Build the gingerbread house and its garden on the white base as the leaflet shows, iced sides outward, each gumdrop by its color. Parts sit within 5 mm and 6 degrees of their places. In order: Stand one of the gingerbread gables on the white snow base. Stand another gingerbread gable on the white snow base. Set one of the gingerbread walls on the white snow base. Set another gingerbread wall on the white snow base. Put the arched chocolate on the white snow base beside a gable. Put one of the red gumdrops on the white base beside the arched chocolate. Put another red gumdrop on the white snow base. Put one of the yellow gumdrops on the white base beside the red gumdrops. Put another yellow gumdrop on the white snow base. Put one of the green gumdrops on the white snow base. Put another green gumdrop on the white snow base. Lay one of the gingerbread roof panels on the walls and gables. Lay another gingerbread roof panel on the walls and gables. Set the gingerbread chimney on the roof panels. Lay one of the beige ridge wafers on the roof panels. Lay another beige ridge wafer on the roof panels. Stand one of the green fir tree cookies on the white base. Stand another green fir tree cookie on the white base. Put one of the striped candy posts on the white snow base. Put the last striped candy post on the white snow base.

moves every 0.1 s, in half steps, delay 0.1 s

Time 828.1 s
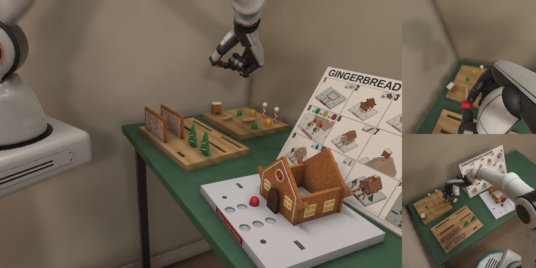C522 R518541491444570545579528555004t524547654i526582657m509562599r486558588l470557579e443442411

R503474452500536534500
R505478453500536534500
R507478453500536534500
R507480453500536534500
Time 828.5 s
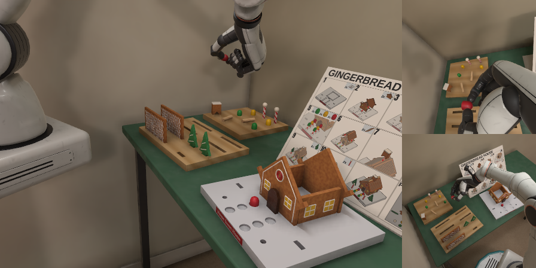C522 R519535481443555561581549532004t524547654i526582657m509562599r486558588l470557579e439439406

R509482454499536532500
R510486457500532530500
R508488460500530528500
R509490465500526523500
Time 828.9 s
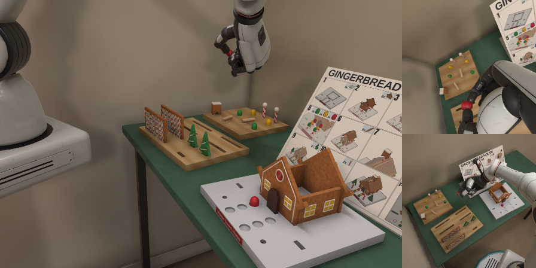C522 R522531471452540578571569509004t524547654i526582657m509562599r486558588l470557579e435437402

R505492474500518517500
R502496488
hold
hold
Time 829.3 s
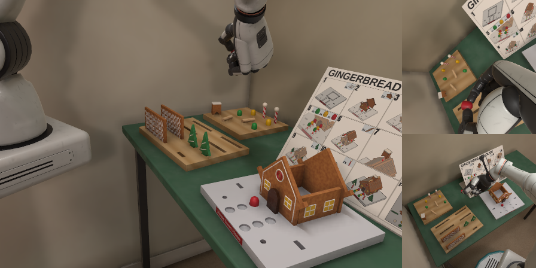C522 R524529467457535583565576501004t524547654i526582657m509562599r486558588l470557579e435437401

hold
R504496484500510511500
R508494467501524522500
R511492453500532528500
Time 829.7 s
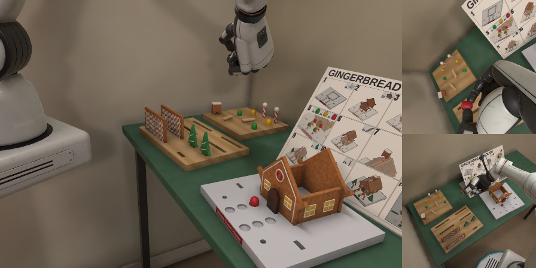C522 R525529465460533585560580498004t524547654i526582657m509562599r486558588l470557579e434437400

R512492449502534530500
R513496447503536533500
R513498447503538533500
R513500447503536533500
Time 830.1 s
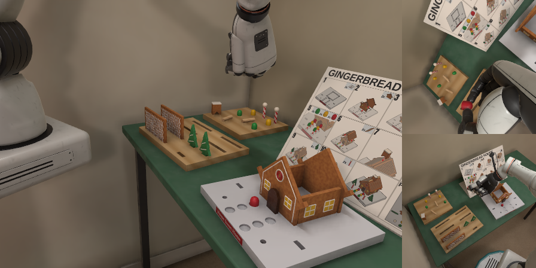C522 R529527454478524595537592486004t524547654i526582657m509562599r486558588l470557579e433436397

R514502445500536534500
R514504445500536534500
R512506445502536535500
R510510444503536533500
